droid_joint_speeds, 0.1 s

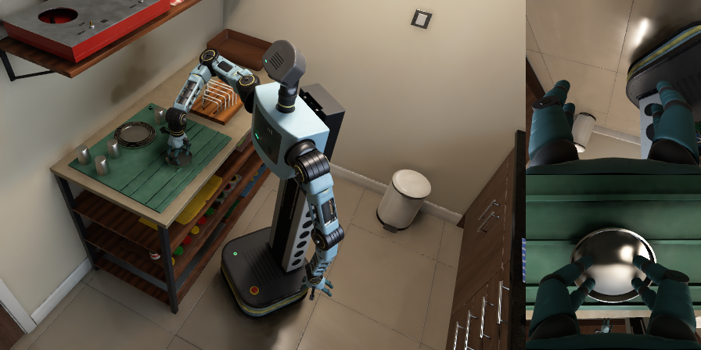R joints 71 84 -97 123 -107 69 7, 350 -338 878, 0 0 -100, -82 -58 0, 52, tips 19 -34 131, 19 34 131, -19 35 132, -19 -35 131. L joints -12 32 -77 41 -120 16 -23, -64 328 481, -31 -5 -95, 70 -68 -19, 112, tips 19 66 131, 19 -66 131, -19 -66 131, -19 66 131. Torso joints 748. Base. Camera 705 936 2128, -38 -59 -72, -89 45 10

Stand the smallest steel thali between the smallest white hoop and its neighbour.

[0.00, 0.00, 0.00, 0.00, 0.00, 0.00, 0.00, 0.74, -0.001, 0.035, 0.002, 0.000, -0.030, 0.004, 0.000, -0.033, 0.004, 0.000, 0.033, 0.004, 0.00, 0.00, 0.00, 0.00, 0.00, 0.00, 0.00, 0.00, 0.000, 0.000, 0.000, 0.000, 0.000, 0.000, 0.000, 0.000, 0.000, 0.000, 0.000, 0.000, 0.000, 0.000, 0.000, 0.00]
